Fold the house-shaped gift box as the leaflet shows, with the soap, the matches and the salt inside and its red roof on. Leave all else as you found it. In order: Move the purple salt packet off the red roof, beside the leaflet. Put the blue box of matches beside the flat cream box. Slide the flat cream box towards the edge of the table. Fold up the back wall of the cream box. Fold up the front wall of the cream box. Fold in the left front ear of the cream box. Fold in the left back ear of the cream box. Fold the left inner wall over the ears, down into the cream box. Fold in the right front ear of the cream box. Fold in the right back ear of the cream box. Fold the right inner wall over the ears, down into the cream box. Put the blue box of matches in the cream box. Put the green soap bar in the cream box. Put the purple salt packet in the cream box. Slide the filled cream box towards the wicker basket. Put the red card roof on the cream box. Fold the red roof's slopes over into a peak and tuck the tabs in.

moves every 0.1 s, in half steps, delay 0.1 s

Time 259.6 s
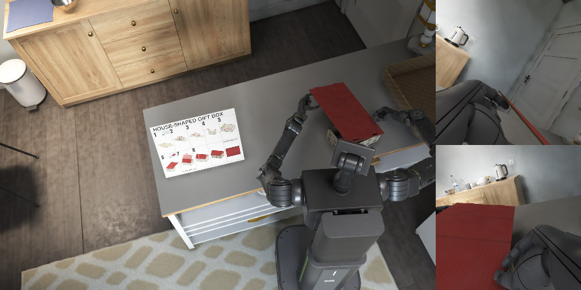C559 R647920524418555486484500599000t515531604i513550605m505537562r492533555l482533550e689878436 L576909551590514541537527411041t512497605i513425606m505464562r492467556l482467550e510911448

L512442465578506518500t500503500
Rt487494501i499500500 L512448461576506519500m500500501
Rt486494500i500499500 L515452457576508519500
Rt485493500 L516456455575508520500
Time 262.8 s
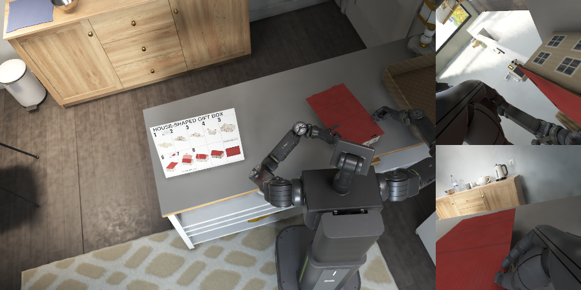C559 R647919524418555486484500599001t514529605i513549605m505537562r492533555l482533550e688878437 L599903496592500540461479590042t513498605i513423606m505463563r492466556l482467550e501910446

hold
Rt485491500
hold
Ri499501500
Rt485491499 L501502502
hold
Rt486491499
hold
Rt496502500i501496499
Rt499513496i502487495m500500497r500501498l500500498
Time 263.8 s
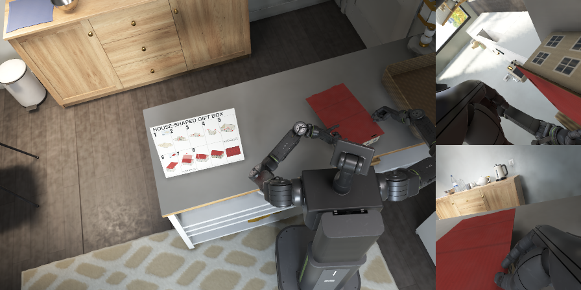C559 R646919524418555487484500599002t514528604i513549605m505537562r492533555l482533550e688878437 L599903496592500540461479590042t513498605i513423606m505463563r492466556l482467550e501910447

Rt501522491i504479490r500500497
Rt501522490i504481490l501500498 L500504500
Rt499515493i502488494m500500497r500500498l501500498
Rt499511495i502492496r500500498 L488498498492500497500
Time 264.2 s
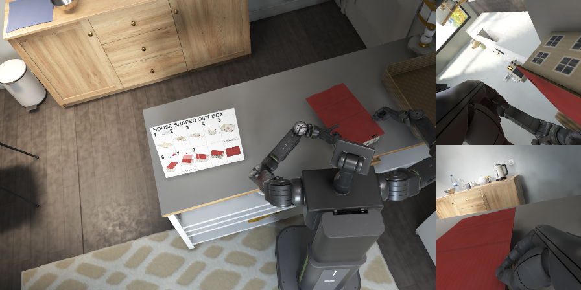C559 R647920524418555486484500599000t516535603i515541602m505537560r492533553l482533548e688878436 L600904496592500540461479590042t513498605i513423606m505463563r492466556l482467550e501910447

Rt498509497i501494498m500500497r500500498l500500498 L469486497477500492500
Rt497507497i499495498m500500497r500500498l500500498 L449476503459500484500
Rt497505498i499496499r500500498 L441470513443500475500
Rt497503499i499498500m500500498r500500498l500501498 L444468527430500470500
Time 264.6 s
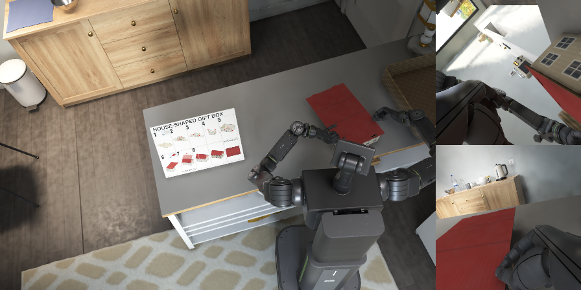C559 R647920524418555486483500599000t516535603i515542603m505537556r492533550l482533545e689878436 L595901496592501540461492592042t513498605i513423606m505463563r492466556l482467550e500911446

Rt497502499i499500500m500501498r499501498 L451466539420500465500
Rt497501500i499502501r499501499 L455464548412498462500
Rt497500500i499503501m500500501r500502500l500501501 L457466554408498459500
Rt497500500i499504501m500499502r500501502l500500502 L456468558407498460500
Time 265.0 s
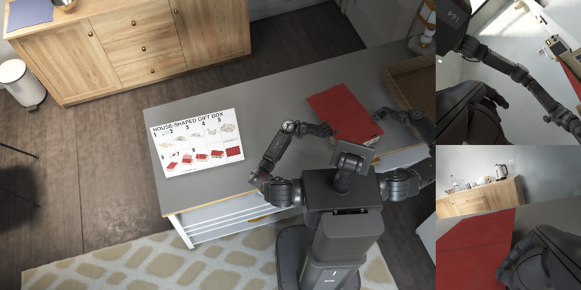C559 R646920524418555486483500599000t516533603i514542603m505538554r492534548l482534544e689878436 L587895503592501540464542583042t513498605i513423606m505463563r492466556l482467550e500912444

Rt497499501i499504502m500499503 L457474560407500460500
Ri499504502m500500503r500500502l500499502 L457480560407500460500
Rt498502500i500501501m500500502 L458488562407498460500
Rt497501500i499503501 L460498561407496460500
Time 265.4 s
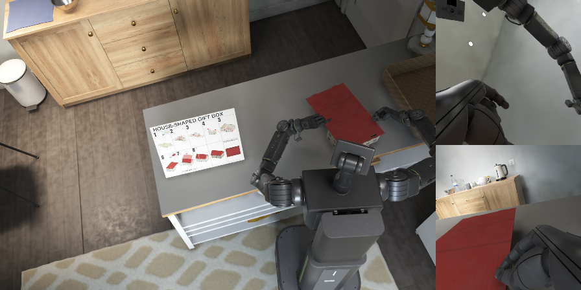C559 R647920524418555486483500599000t516533604i514542603m505537557r492535551l482534546e689878436 L581891511592501539475579557042t513498605i513423606m505463563r492466556l482467550e503913443

Rt497499500i499504501 L463504560407494461500
Rr500500501 L465512559407494461500
Rt497498500i499505501m500500501 L467518558405492462500
Ri499505502m500500502r500499501l501500501 L466524561405492462500
